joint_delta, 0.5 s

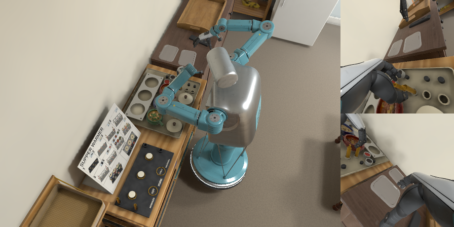R joints 73 129 -57 133 110 -45 -1, 360 -444 175, 0 0 -100, 99 17 0, 96, tips 15 -12 123, 21 106 124, 4 106 125. L joints 101 -1 -84 108 54 -81 65, 415 -150 116, 0 0 -100, -71 71 0, 42, tips 15 -18 125, 24 -75 126, 6 -76 125. Torso joints 162. Base. Camera 97 1104 1579, 17 -54 -82, -94 -34 3

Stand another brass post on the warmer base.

R501500501500501499499500t500500500i500500500 L471513461491469552473483t500490500i500510500m500508500 B500500500
